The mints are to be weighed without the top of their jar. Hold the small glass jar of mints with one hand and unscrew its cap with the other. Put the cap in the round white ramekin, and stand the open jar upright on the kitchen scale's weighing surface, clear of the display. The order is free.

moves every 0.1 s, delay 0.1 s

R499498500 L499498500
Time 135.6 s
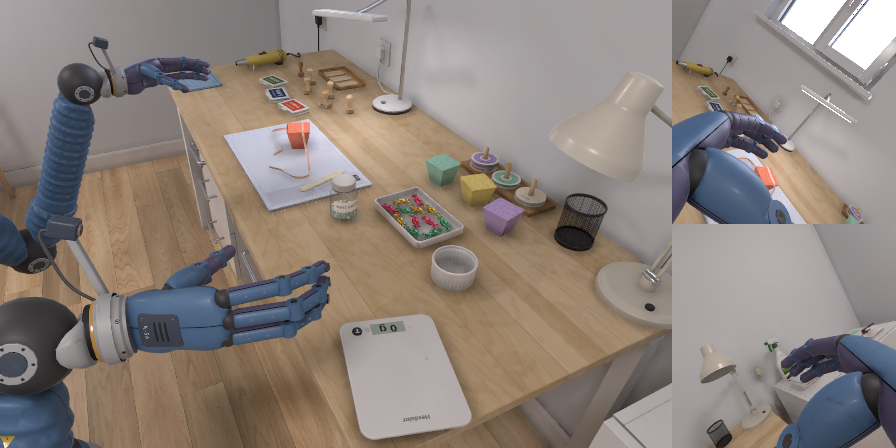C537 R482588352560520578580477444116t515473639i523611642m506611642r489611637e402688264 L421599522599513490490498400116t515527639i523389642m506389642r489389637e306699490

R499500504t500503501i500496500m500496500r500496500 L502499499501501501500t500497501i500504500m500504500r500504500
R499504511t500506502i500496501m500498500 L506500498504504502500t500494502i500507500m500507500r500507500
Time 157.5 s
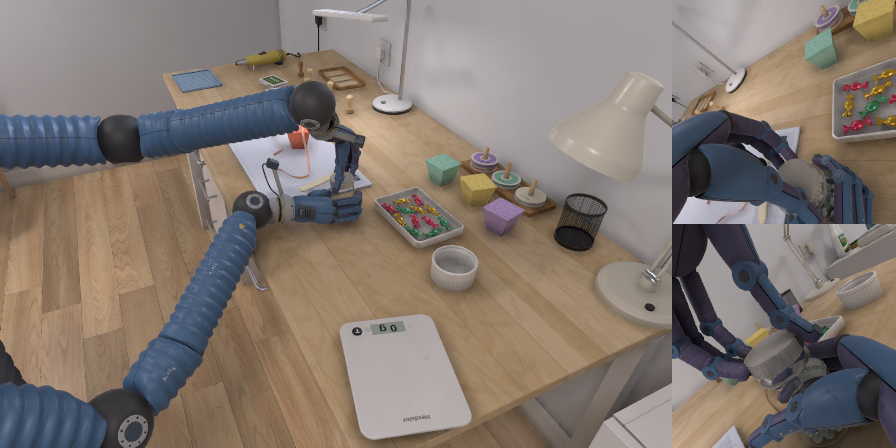C537 R506660496557521580582499442042t513514647i523574639m506567641r490579638e411681359 L504644486500600500457500410052t516490644i524425643m506423643r490432637e379625500

hold
hold
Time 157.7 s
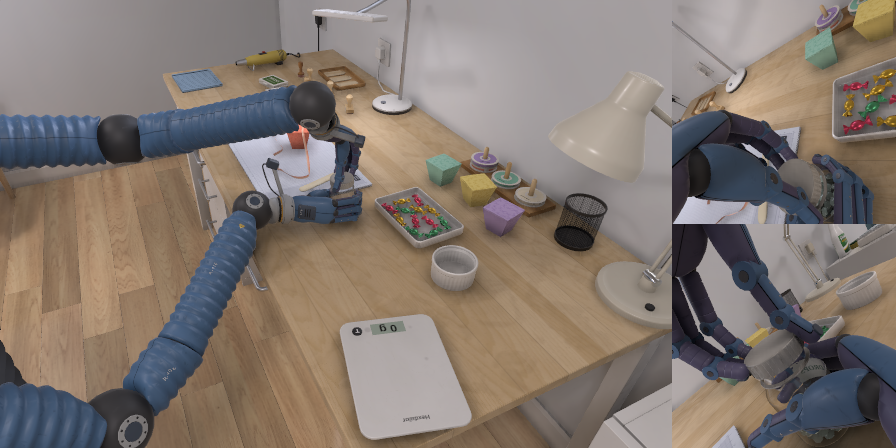C537 R506660496557521580582499442042t513514647i523574639m506567641r490579638e411681359 L504644486500600500457500410052t516490644i524425643m506423643r490432637e379625500

hold
hold
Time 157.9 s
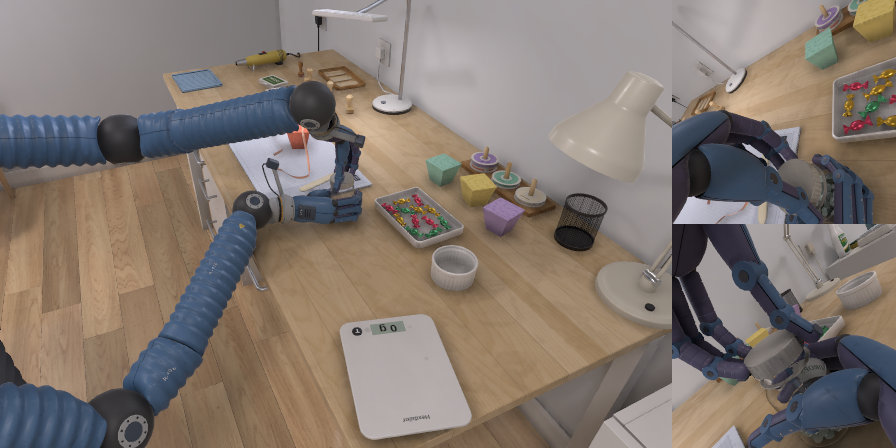C537 R506660496557521580582499442042t513514647i523574639m506567641r490579638e411681359 L504644486500600500457500410052t516490644i524425643m506423643r490432637e379625500

Lt498474501r500500501
hold
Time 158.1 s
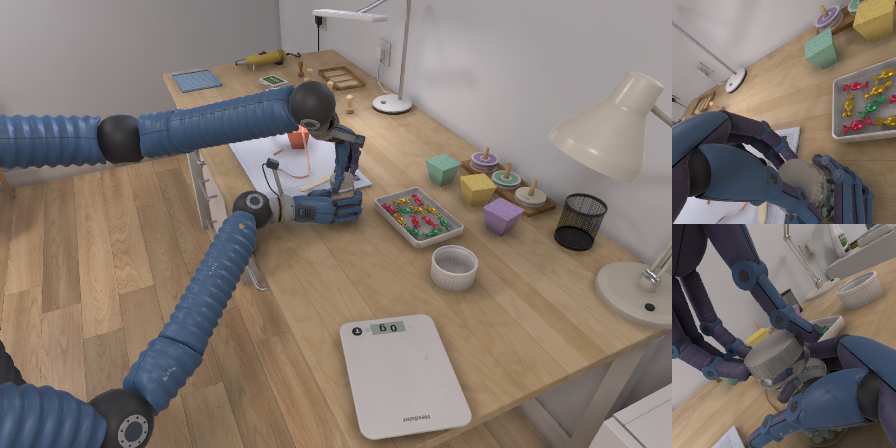C537 R506660496557521580582499442042t513514647i523574639m506567641r490579638e411681359 L504644486500600500457500410052t516490644i524425643m506423643r490432637e379625500

hold
Lr500499500
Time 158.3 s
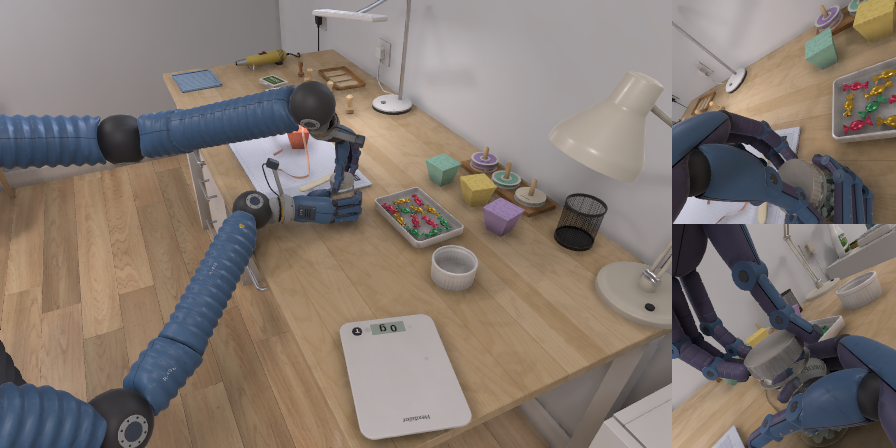C537 R506660496557521580582499442042t513514647i523574639m506567641r490579638e411681359 L504644486500600500457500410052t515490644i524425643m506423643r490431638e379625500

hold
hold
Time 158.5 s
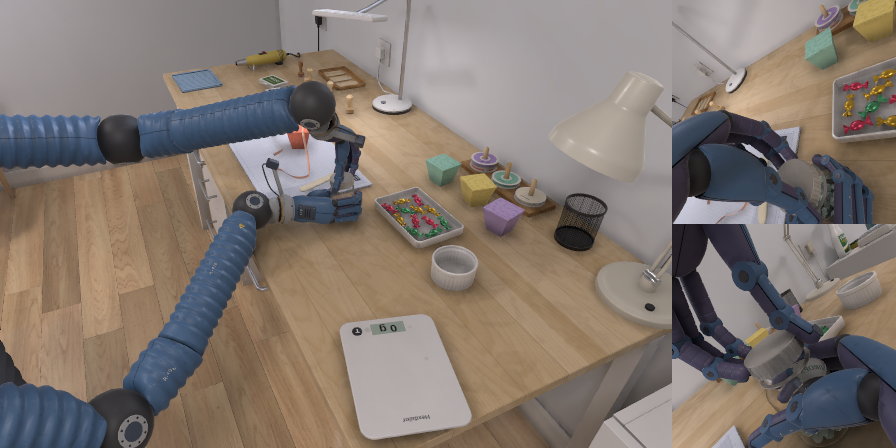C537 R506660496557521580582499442042t513514647i523574639m506567641r490579638e411681359 L504644486500600500457500410052t514490644i524425643m506423643r490431638e379625500

L498491499r500502499
L498485499
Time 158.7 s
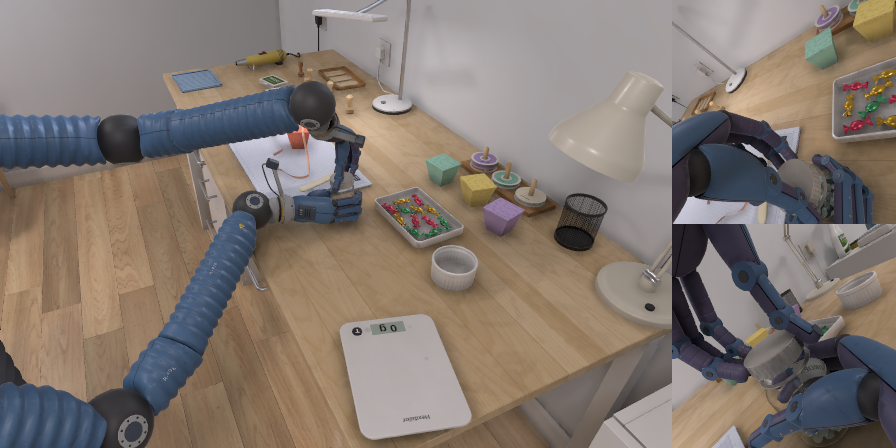C537 R506660496557520580582499442042t513514647i523574639m506567641r490579638e411681359 L504644486500600500457500410052t514490644i524425643m506423643r490430638e379625500

L498478499
R501497498 L500474498
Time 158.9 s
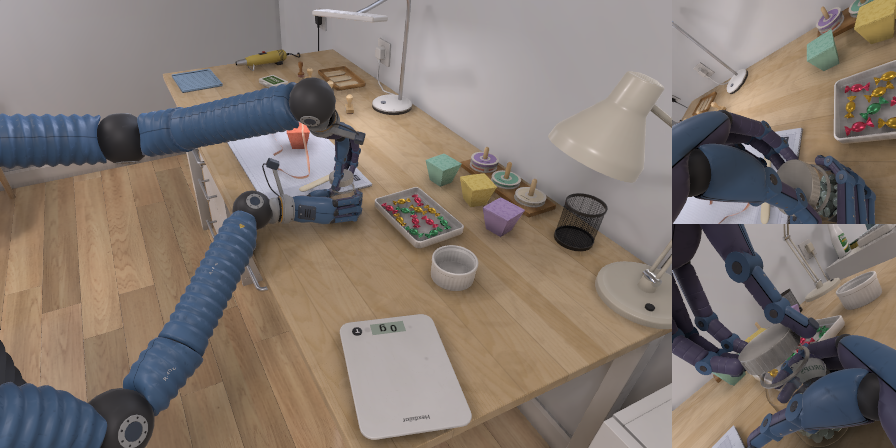C537 R506660496557521580582499442042t514514647i523574639m506567641r490578638e411681359 L504641486500600500457500410052t513491644i523425642m506423643r489431638e380624500

R501490494 L505470494t503474502i498517496
R502481488 L509469490501502500500e513480490
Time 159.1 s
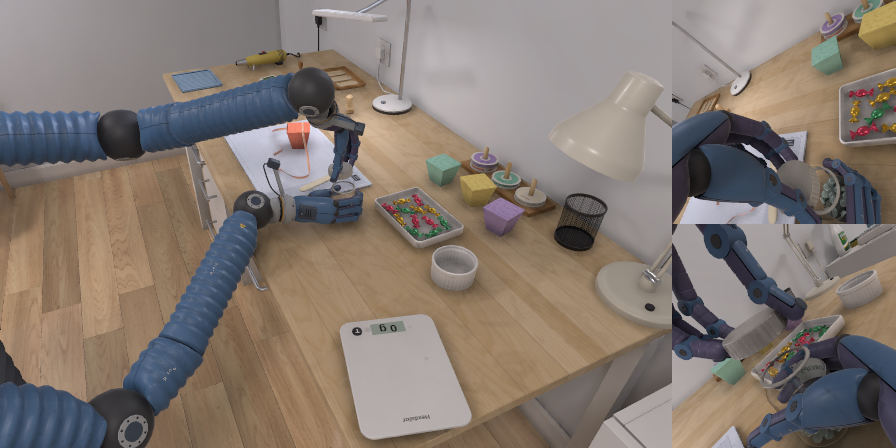C537 R507660496556521580582500442042t514514647i523574639m506567641r490578638e411681359 L504636486500600500457500410052t512491644i523426642m506423643r489431638e381622500

R504474477 L514471483503505498500e511481490
R506472466e511501476 L518479479504508495500
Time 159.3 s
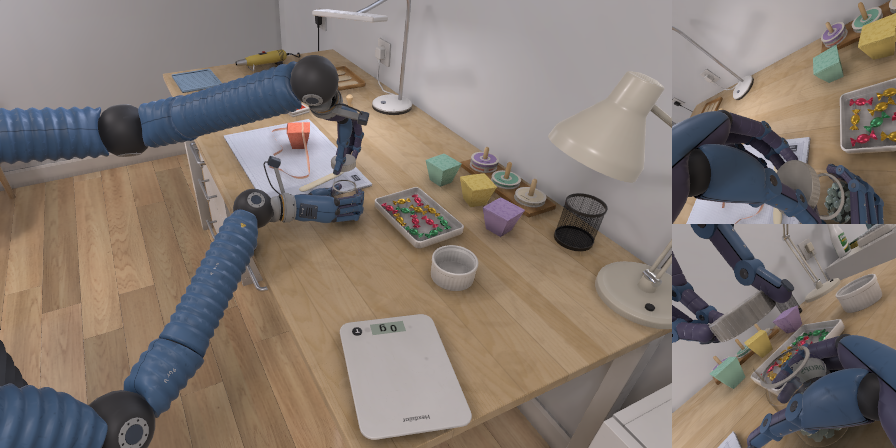C537 R507657494556521580582500443042t514514647i523574639m506567641r489578638e412681357 L506630484500600501456501410052t513491645i523426642m506423643r489431638e383618498

R508481457500501500500e509505469 L522489475505510494500
R510490451500503500500e506508466 L524496474505511494500
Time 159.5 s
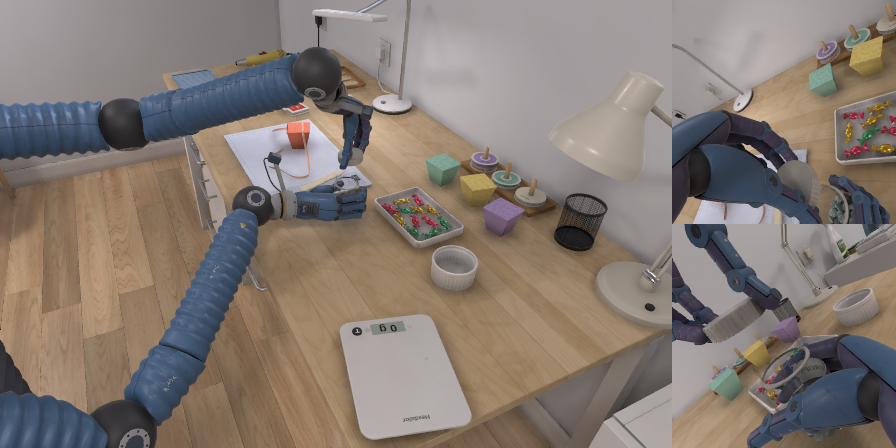C537 R508651487556521580582500443042t514514647i523574639m506567641r489578638e414681352 L510625480504600503451505413051t513491645i523426642m506423643r489431637e385614496

R510496449500503500500e504510464 L524500473505511494500t503473501
R510496449500503500500t502548494i498475495e503510463 L524501474505510494500
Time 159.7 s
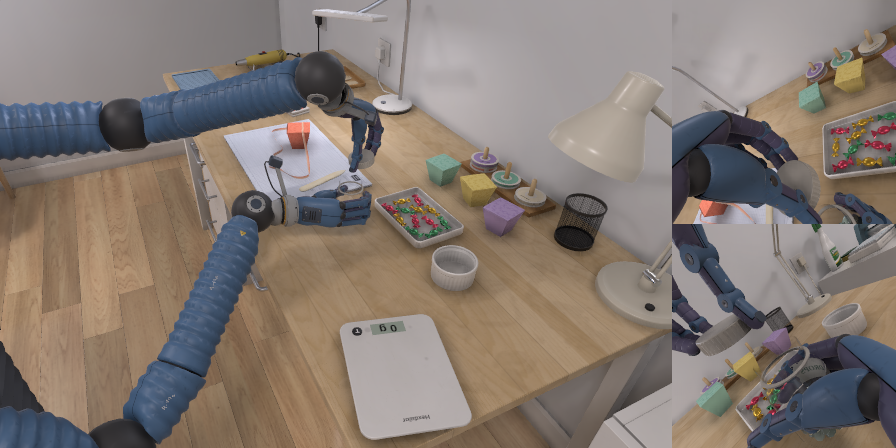C537 R511649476558521579581500441042t514514647i523574639m506567641r489578638e415683344 L516625474508599507445510417051t513491645i523426642m506423643r489431637e387613493

R509496449500503500500e502508463 L524500474505510494500
R509496450500503500500e501507463 L523500474505510494500
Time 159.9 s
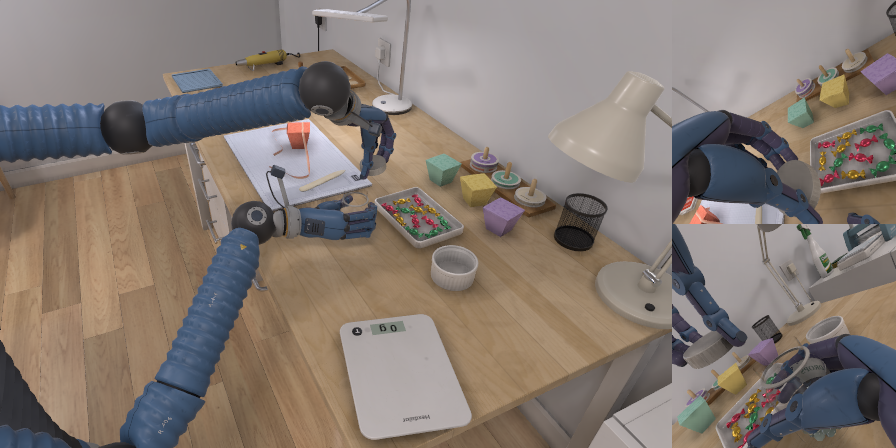C537 R513649465559521578579500439040t513515647i523574639m506567641r489579638e416685336 L521625469513599510439515422052t514491645i523426642m506424643r489431637e389614490

R510497450500503499500i498474494m499485494r500490497e500505463 L523501474504510494500
R510498450500503499500e499505463 L523502475504511494500
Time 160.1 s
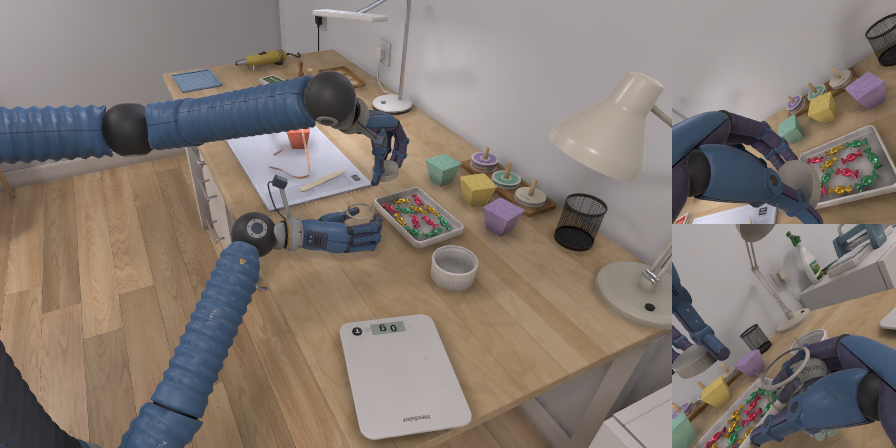C537 R515648454561521576578500437037t512519648i523574639m506567641r489579638e416687328 L527626463518598512434521428052t514491645i523426642m506424643r489431637e391613487

R510497450500503500500e499503463 L523501475505511494500
R509498450500503500500e499503463 L523501476505510494500
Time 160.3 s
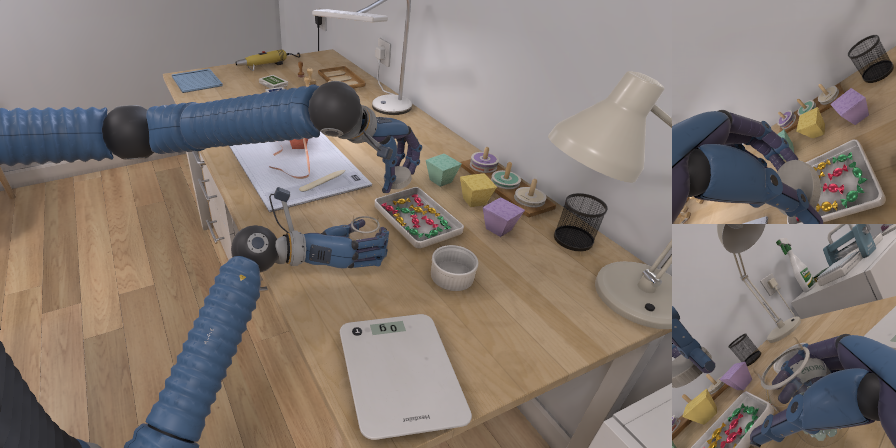C537 R517648443563520575577500436037t512519648i522574639m505567641r489579638e416688319 L533626458523596514429526434052t514491645i523426642m506424643r489431637e393613483

R509496450500503500500e499502464 L523501476504510494500t503473501
R509498451500503500500e498501464 L523502476504510494500
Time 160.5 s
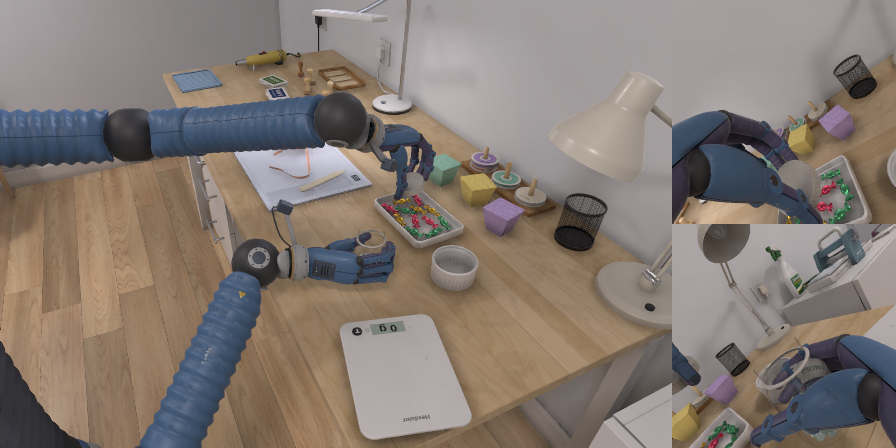C537 R520648432565520574575500434037t512519648i522574639m505567641r489579638e415689311 L538627453528595516426531441052t514491645i523426642m506424643r489431637e395613480

R509496451500503500500e497498464 L523501476505510493500
R509497450499503500500e496497463 L523502476505511493500
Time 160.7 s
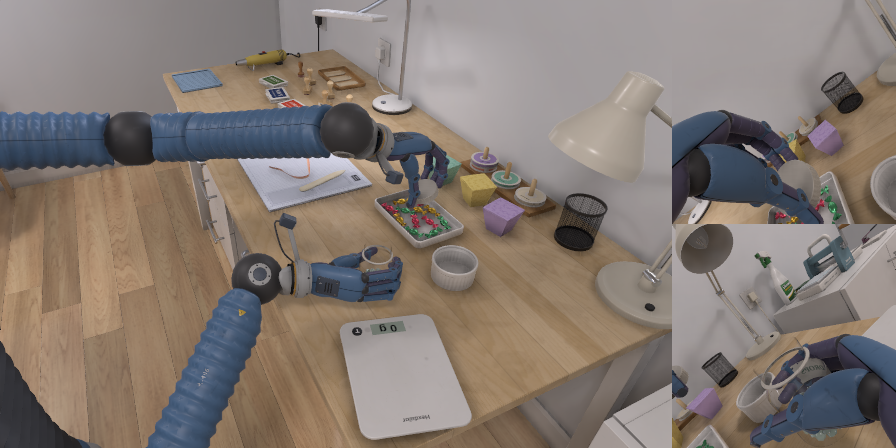C537 R522648421566520572574500432037t512518648i522574639m505567641r489579638e415689302 L544628447532593516423536448052t515491644i523426642m506424643r489432637e397613476

R509496450499504500500e496497464 L521508477504511494500r500499500
R509499451500503500500e495497464 L519514479504510494500
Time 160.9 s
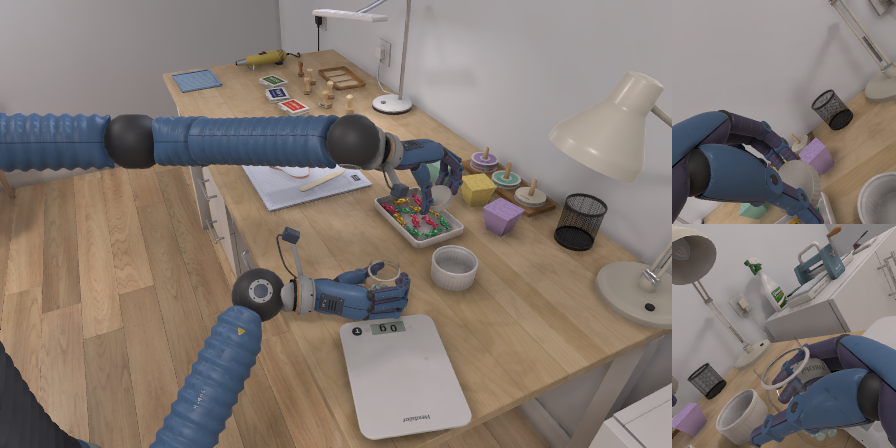C537 R524648410568520571572500431037t512518648i522574639m505567641r489579638e414688294 L550628442538591517421542456052t515491644i523426642m506424643r489432637e398613472

R509497451500503500500e495495463 L516521484504510494500
R509498452e494494463 L511525488504510494500t502474501r500502500
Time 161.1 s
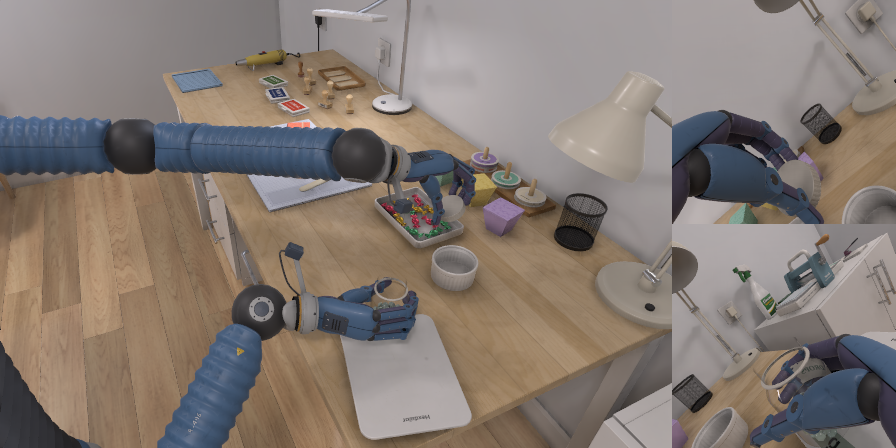C537 R526648399569520569571500429038t512518648i522574639m505567641r489579638e412688286 L554632437543589517419546463052t515491644i523426642m506424643r489431637e399614469

R507502460499501499500e493495468 L505525494503507495500
R505509469e492497475 L501522498502504497500
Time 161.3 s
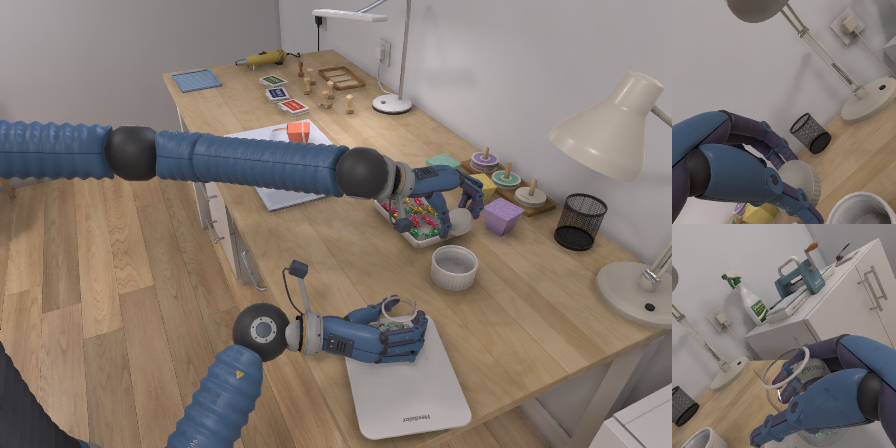C537 R528648388570521568569501428038t512518648i522574639m505567641r489579638e411686277 L558637434548586516419550471052t515491644i523426642m506424643r489431637e399617468

R503511482e493500486 L500516500r500498501
R501510493e494503496 L499511500500501499500
